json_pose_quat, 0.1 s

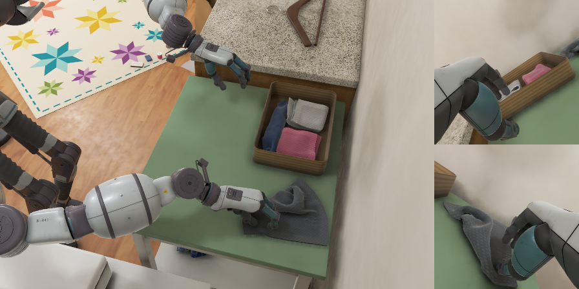R 975 -229 33, 45 1 -89, 89 0 45, 34, tips 21 32 153, 30 86 155, 6 86 155. L 797 213 125, 43 -5 -90, -89 9 -44, 60, tips 21 -18 153, 30 -98 154, 6 -98 154. Camera 1004 -855 1079, -16 63 -76, 97 23 -1
{"right": {"position": [0.975, -0.229, 0.033], "rotation": [0.159, 0.687, 0.690, 0.166], "gripper": 0.034, "thumb": [0.021, 0.032, 0.153], "index": [0.030, 0.086, 0.155], "middle": [0.006, 0.086, 0.155]}, "left": {"position": [0.797, 0.213, 0.125], "rotation": [0.150, -0.653, 0.724, -0.167], "gripper": 0.060, "thumb": [0.021, -0.018, 0.153], "index": [0.030, -0.098, 0.154], "middle": [0.006, -0.098, 0.154]}}

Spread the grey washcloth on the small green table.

{"right": {"position": [0.946, -0.218, 0.030], "rotation": [0.157, 0.686, 0.691, 0.164], "gripper": 0.039, "thumb": [0.021, 0.027, 0.154]}, "left": {"rotation": [0.150, -0.653, 0.724, -0.166], "index": [0.030, -0.097, 0.154]}}
